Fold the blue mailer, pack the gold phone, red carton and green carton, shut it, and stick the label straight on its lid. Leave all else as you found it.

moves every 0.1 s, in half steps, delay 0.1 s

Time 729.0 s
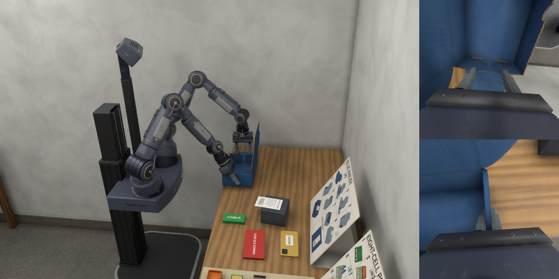C527 R526773661550586485477496403008e449661672 L537763720502600500402502519060e479657744

R499524497
R499530497
R499532497
R499540497492502504507
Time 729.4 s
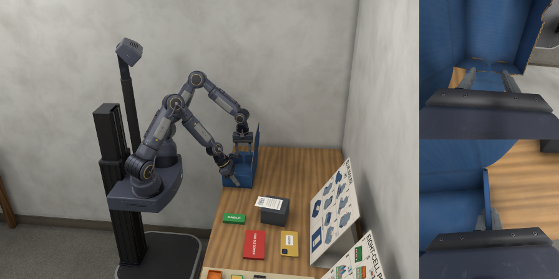C527 R526776661550585487477498403010e451663673 L537763719502600500402502519060e479657744

R499544497
R501544498
R503542499494500498507
R503542497
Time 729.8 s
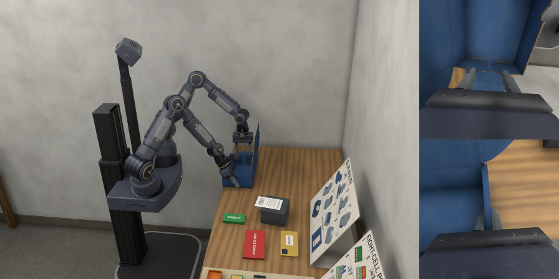C527 R526777661547587486477497403011e453663671 L537763719502600500402502519060e479657744

hold
hold
hold
R505518498499500491490 L493502506500504504500
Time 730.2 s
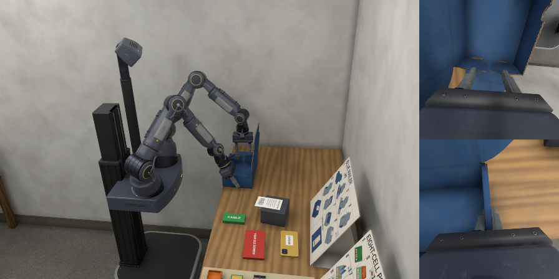C527 R525777661547587486477497403010e453663671 L537763719502600500402502519060e479657744

R504500495504500491500 L493484514499506504460
R501498481 L497484535490490503460
R495500462 L498496551486468503460
R490504447499498497500 L493514547492436504460
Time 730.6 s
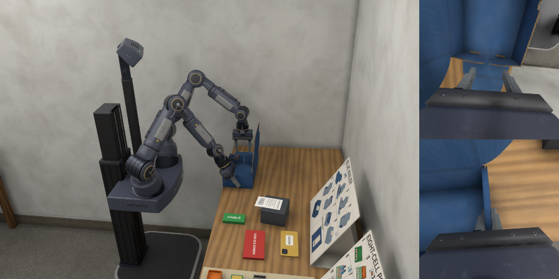C527 R526776658550586488477500403009e452661669 L537761727499600494400500510062e476656749

R489504438 L491526531503410503500
R487504431500498500500 L496532516509396504460
R488504429500496500500 L502534505510394502464
R490504434 L509536499509396499500
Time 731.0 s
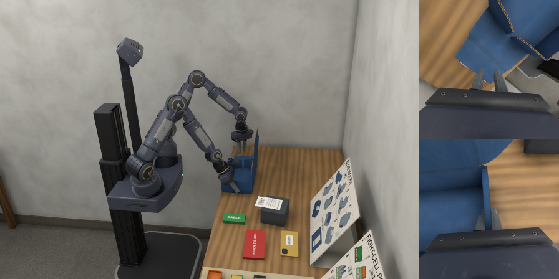C527 R524776645550586490480500402009e456658659 L536768731500600498419499441022e478656744

R489504438 L513538499507396498500
R491504445499498497500 L515532499507408498500
R493504455 L513526499504428500500e525518452
R493512472500498500500 L507514498503458499500
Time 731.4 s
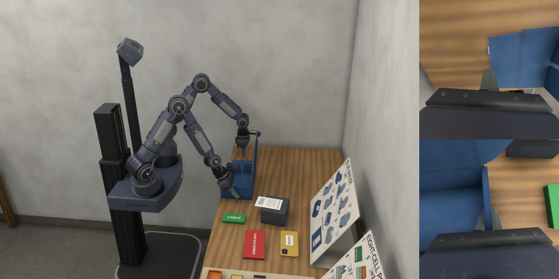C527 R523776634550586490481500402009e458657650 L539775731501600503475503403000e484660733

R496518488501500503500 L501504498
R496520494499500502500 L498500499500498500500
hold
hold
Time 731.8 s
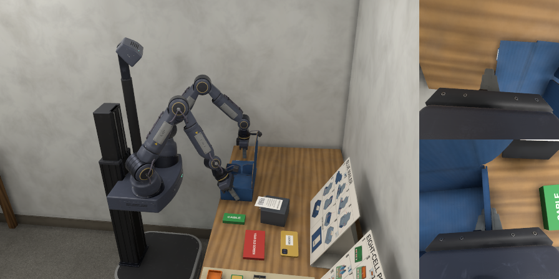C527 R523776633550586491481500402009e459657648 L540775731501600503481503402000e485660731

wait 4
L496498499
hold
hold
L499498497
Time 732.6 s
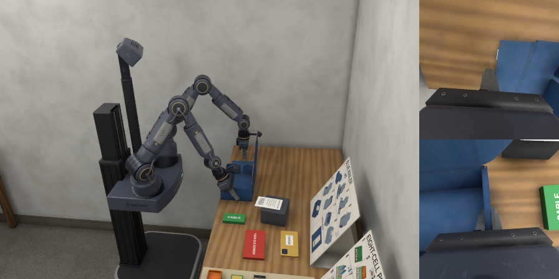C527 R523776633550586491481500402009e458657648 L540775731501600503481503402000e485660731

hold
L501504498
L503516499
L503522497500502500500
L501520496
L500514496
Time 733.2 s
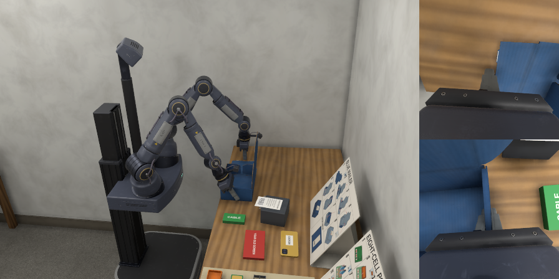C527 R523777633550586491481500402009e458657648 L540779731500600503480503402000e487663731

L498506493
L496506488
L494506481
L494502476
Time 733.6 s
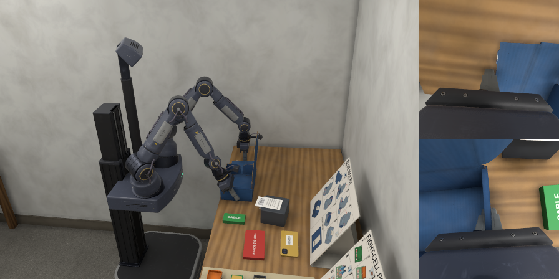C527 R523777633549586491481500402009e459657648 L540780730501600504480504402000e487663730

L494498481
L498492489
L498488489
L496484488
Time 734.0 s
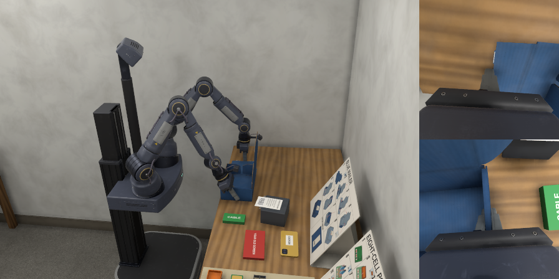C527 R523777633549586491481500402009e458657648 L540779729501600504480504402000e487662729

L495480490493500502500
L496476488482500502500
L496472483470500506500
L495468479463500508500
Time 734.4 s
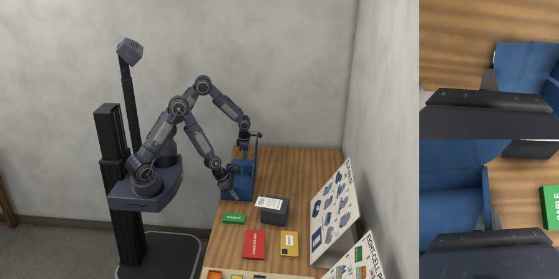C527 R523777633549586491481500402009e459657648 L540775728500600496481496402000e485660736

L495466474460502509500
L493470472456502509530
L493480474453500510500
L493486472452500510540
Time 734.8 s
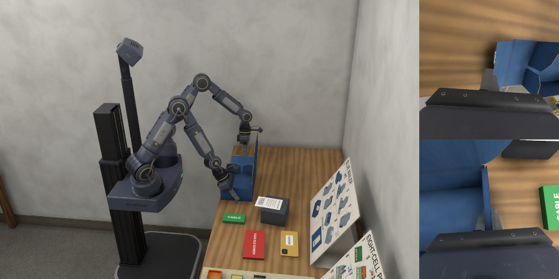C527 R523777633549586491481500402009e459657648 L539769724493594467481467408000e484663749

L492488465452500510540
L488488453454500508540
L485488439457500507536
L482490427460500509500
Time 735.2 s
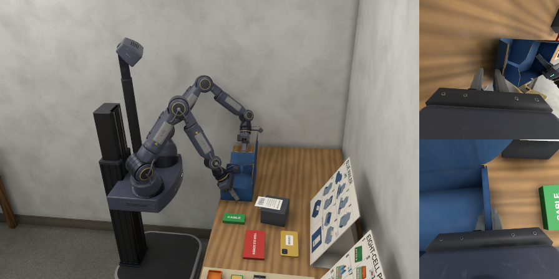C527 R523777633549586491481500402009e459657648 L538766717488577438485437424040e487669758

L483496425467500507500
L483500432477500504500
L485502437484500503500
L486500441
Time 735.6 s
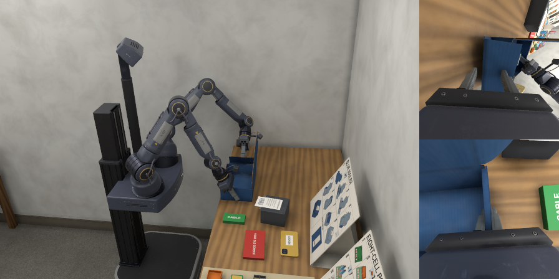C527 R523777633549586491481500402009e459657648 L535766702485561422488421440055e490674760

L487496444502502501500
L487488448511500498503
L490486453521500495500
L489488460529498492506
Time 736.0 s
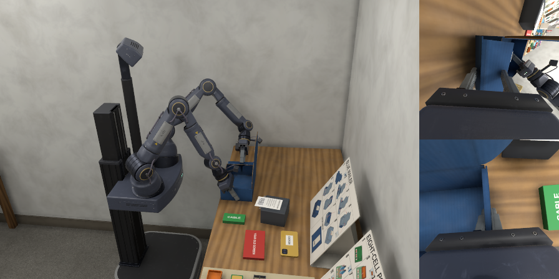C527 R523777633549587491481500402009e459657648 L532764691485564425488423437056e489670753

L490494469535494485500
L493500478537492480508
L497504486539488476500
L498508493536488473495
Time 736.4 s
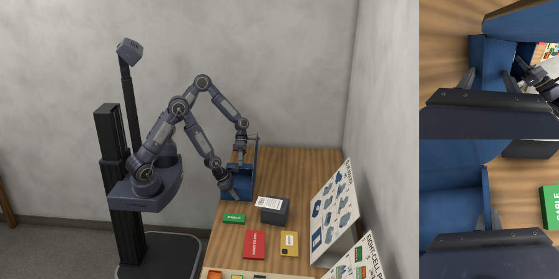C527 R523777633549587491481500402009e459657647 L531764685497582443483444419063e482659742

L499508497533488470500
L499510502532488467489
L499512502530490466500
L499514502527494467493
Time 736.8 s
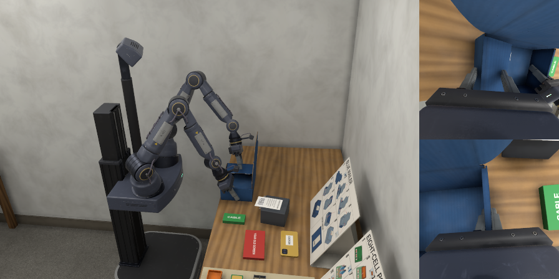C527 R523777633549587491481500402009e459657647 L531766685522592466481470407053e473651728

L503518503526496469500
L504524501526496471490
L505530504525498473491
L505536498518500481490
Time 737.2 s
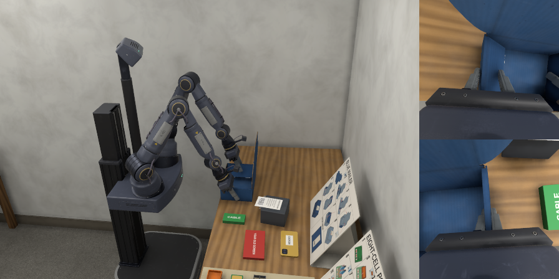C527 R523777633549587491481500402009e459657647 L532769686544589485480493402038e466651705

L506540502508500490488
L506534507502500494463
L504520512503500497500
L503504516506500500500
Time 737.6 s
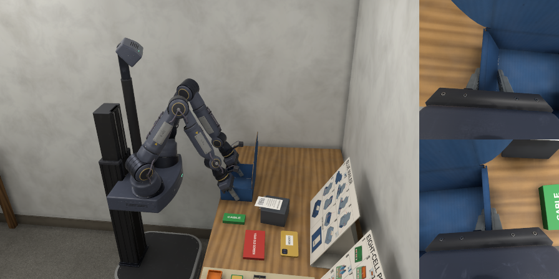C527 R523777633549587491481500402009e459657647 L533776687551585490480501402036e468656698

L503496516508498501500
L501496513509500499500
L499496502
L499494504
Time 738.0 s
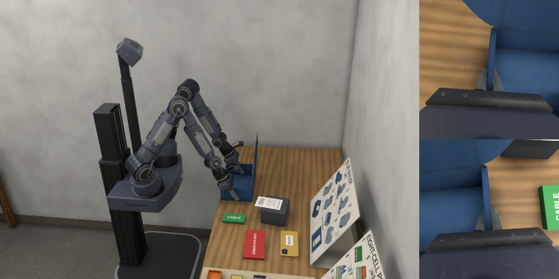C527 R522777632549587491481501402009e459656647 L534775689551586492480503402009e467655698

L499494504
hold
hold
L500498504
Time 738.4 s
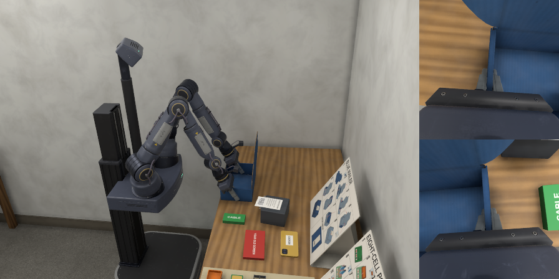C527 R522777632549587492481502402009e459656646 L534774689551585493480504402009e466655697

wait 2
L500508504502498501507
L500518504
L500524504
L499528504
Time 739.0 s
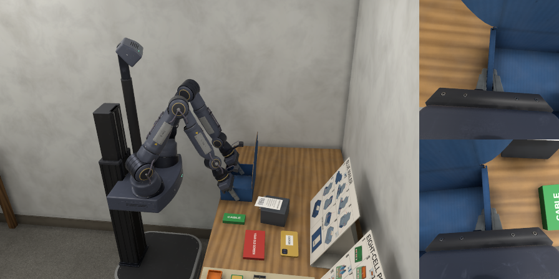C527 R522777632549587490481500402009e459657647 L534776689551585492480503402010e469656698

L499534504506498500507
L499538504
L501538503505500498500
L501540503
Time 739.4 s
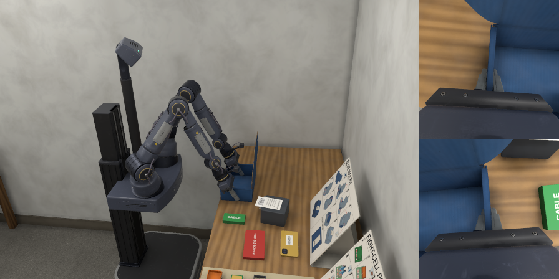C527 R522777632549587491481500402009e459657647 L533777689549587493480503402010e470657698

L503540503
hold
L504538501
hold
R503502499500500500500 L503502499500500500500
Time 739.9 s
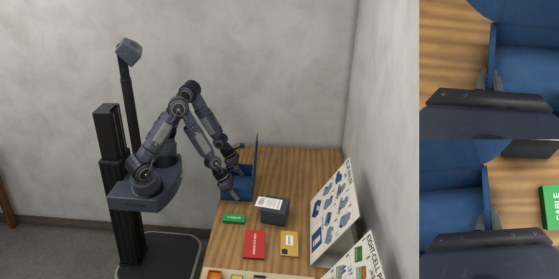C527 R522777632549587491481500402009e459657647 L533778689548587493480503402010e470657698

hold
hold
hold
hold
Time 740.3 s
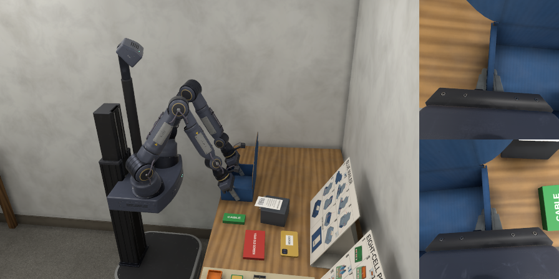C527 R523777632548587491480500402009e459657647 L534777689547588492479502402010e470656700

R496506505494500500500 L500504504504498491500
R497508507488500498521 L502504507506498485520
R496508509495500496500 L502504507500498487500
R497508507503500497500 L503504503494498493500
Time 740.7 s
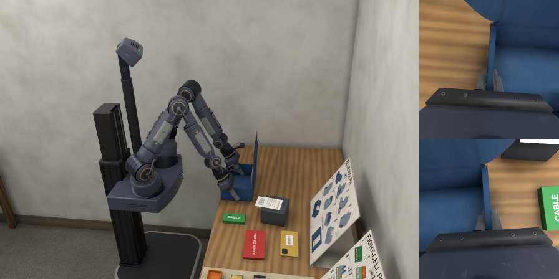C527 R523776633550586489481498402009e458657650 L534777690550586492479503402018e470656699

L502506501494498493500
R498506506500500496500 L501506503498498495500
hold
R497506503
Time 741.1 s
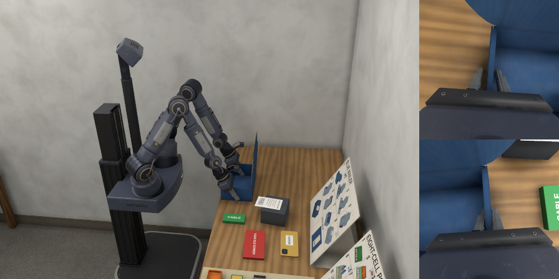C527 R523777633549586490481500402027e458657649 L534777690550586491480501402029e471656701

hold
hold
R483456504499500502500 L488462504500500500500
R471406502502504507540 L474416507502502505500
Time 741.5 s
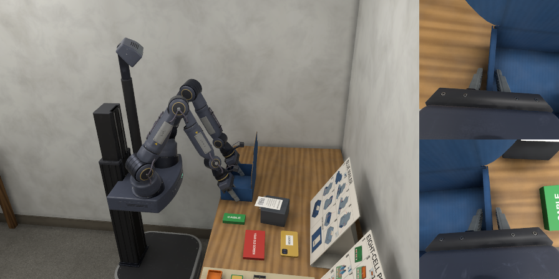C527 R522774634549587491481500402030e455654647 L534774690549586491480501402029e468654701

R467388481505514508540 L459392506504506508500
R471408451509524510540 L449406506508514512500
R480436416515540510540 L428428509516532515500
R484468387519554511540 L407452514523546517500
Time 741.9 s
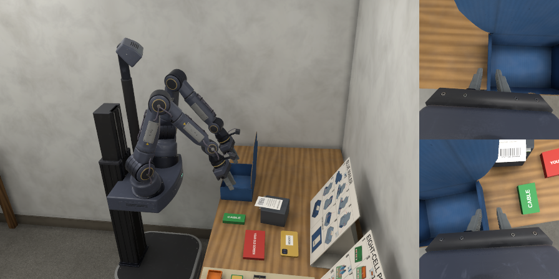C527 R516753623540591489463506407048e438643630 L522754692541591491467506406029e448642713

R486480377522560510539 L395464518525554518500
R487480375522562510500 L397468519525554518500
R487482382520558510500 L438482513517532511500
R492488379520558510500 L479494505
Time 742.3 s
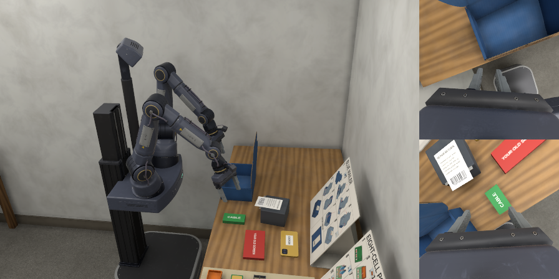C527 R513749596527596489425514435087e438644618 L503748695528596495437514424029e436639727

R504506380518560509500 L496500500501502503500
R517522385515562510500
R527532388513560511500
R531536388513562511500
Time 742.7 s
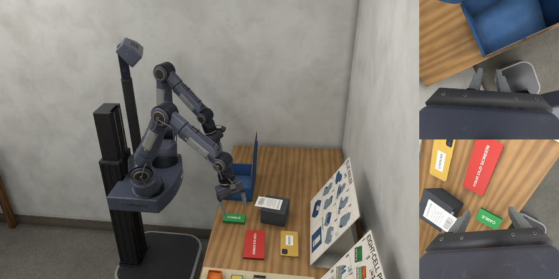C527 R517753571515599492403513478087e452653611 L503748695527596495436514424029e437639727

R532540390511560511500
R534540391511560511500
R533536401509556510500
R530530409510550508500
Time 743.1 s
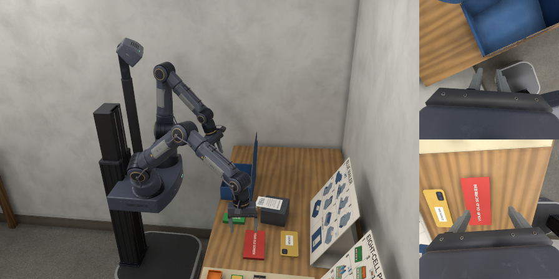C527 R525762547503600497403503523087e470674599 L503748695527596495436514424029e436639727

R521522433507536505500
R509510469502516501500
hold
R501494503498500499500
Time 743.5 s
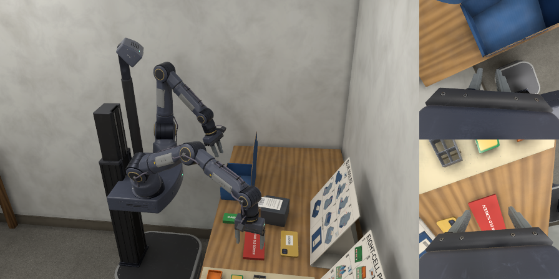C527 R527765539500600500408500539087e474685592 L503748695527596495436514424029e436639727

hold
hold
hold
hold
R499496504 L499500504
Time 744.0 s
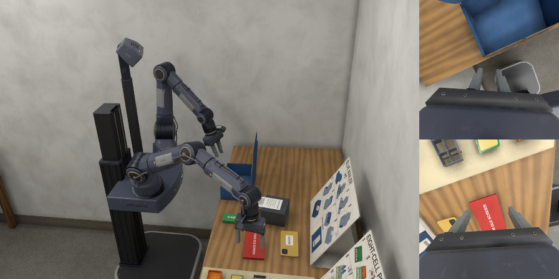C527 R528765538500600500408500539087e474686592 L503748695527596495436514424029e436639727

hold
hold
R497496501
hold
B501499501
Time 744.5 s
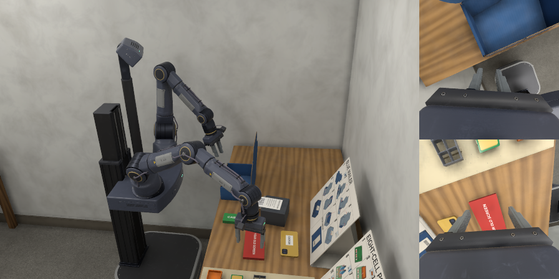C527 R528764539500600500408500539087e474685592 L503748695527596495436514424029e437639727

B506495511
R499500502 B515487528
L500500500 B524479545
B529475554
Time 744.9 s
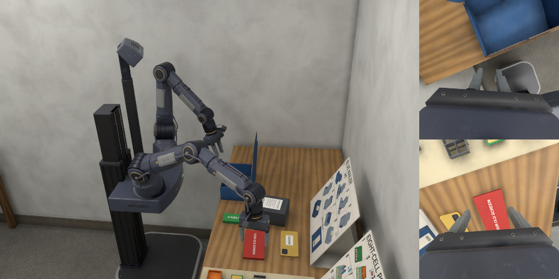C527 R539764542500600500406500533087e486686592 L505748697527596496440514421029e438639724

B529476553
B524480544
B515487528
hold
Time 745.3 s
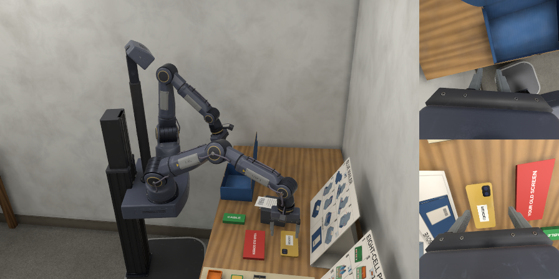C527 R568765551500600500402500519087e505685593 L512748699527596500453514413029e441639718

hold
hold
hold
hold
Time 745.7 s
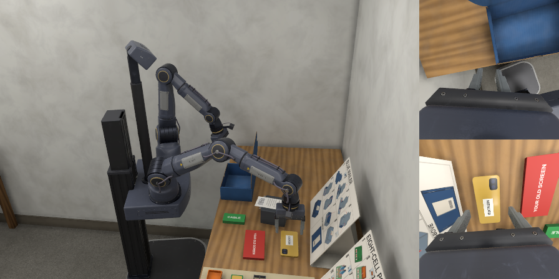C527 R569764552500600500402500519087e505685593 L512748700527596500453514413029e441639718

hold
hold
R498520499
R501546498
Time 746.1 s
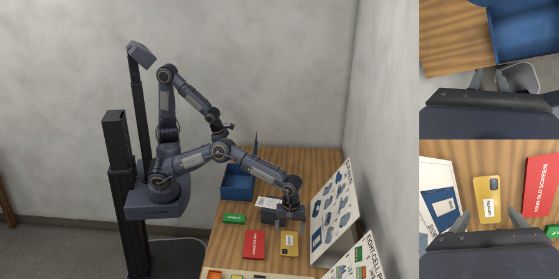C527 R570765552500600500402500519087e506686593 L512748700527596501453514413029e441639718

R500558500
R497550501
R497538501
R498524499
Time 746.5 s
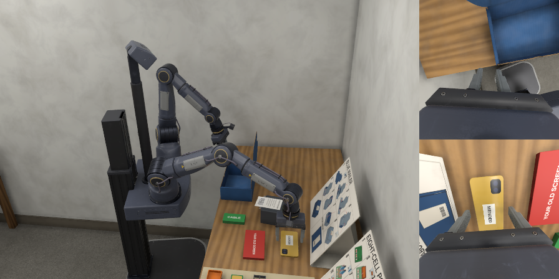C527 R570777552500600500402500519087e508691592 L512748700527596501453514413029e441639718

R499512502
hold
hold
R497496501500502500495
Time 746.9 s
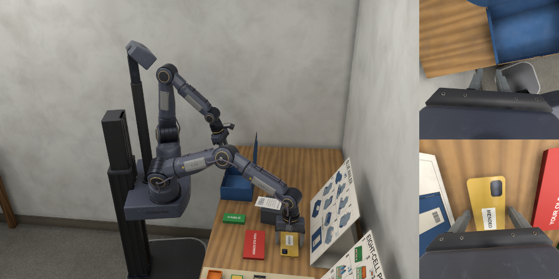C527 R570779552500600500402500519087e508692592 L512748700527596501453514413029e441639718

hold
R500498500501500498500
R499498502
R497498501500500500495
